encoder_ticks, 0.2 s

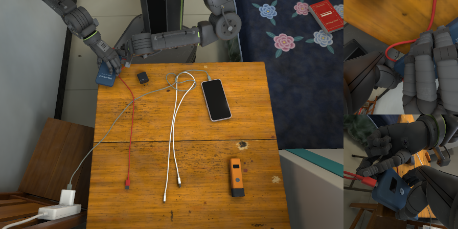R joints 38 29 -75 109 40 -49 -26, 400 46 669, 36 5 -93, -7 100 3, 60, tips -4 6 102, 17 76 105, 2 80 106, -11 83 102, -23 66 91. L joints 8 39 -45 116 63 -63 152, 334 20 667, 16 -96 -23, 30 -18 94, 0, tips 5 -44 100, 20 -43 106, 6 -49 108, -9 -36 47, -18 -36 43. Torso joints 604. Base. Camera 744 496 1551, -30 -15 -94, -45 89 0
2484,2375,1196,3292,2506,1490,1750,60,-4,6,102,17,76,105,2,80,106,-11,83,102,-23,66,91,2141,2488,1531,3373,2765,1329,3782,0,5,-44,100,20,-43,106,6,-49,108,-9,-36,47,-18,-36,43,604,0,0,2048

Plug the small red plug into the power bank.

2480,2377,1193,3295,2505,1492,1749,45,15,54,88,17,46,100,3,56,102,-11,76,103,-23,66,91,2143,2492,1534,3373,2764,1332,3777,0,18,-73,80,13,-21,94,3,-24,92,-9,-36,47,-18,-36,43,604,0,0,2048
